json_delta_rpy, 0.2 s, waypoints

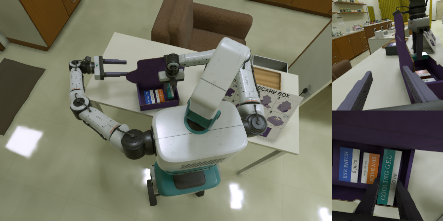R 419 15 90, -1 0 -100, 1 -100 0, 35. L 561 246 161, 1 -98 -21, -100 -1 0, 70. Base. Camera -212 207 1165, 42 -12 -90, -18 -98 5

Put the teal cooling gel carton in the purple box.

{"right": {"position": {"x": 0.2, "y": -1.0, "z": -32.0}, "rotation": {"roll": 0.0, "pitch": -0.1, "yaw": 0.0}, "grip": 0.26}, "left": {"position": {"x": -0.1, "y": 0.0, "z": -0.2}}, "base": {"forward": 0.1, "left": 0.1, "turn_left": 0.0}}
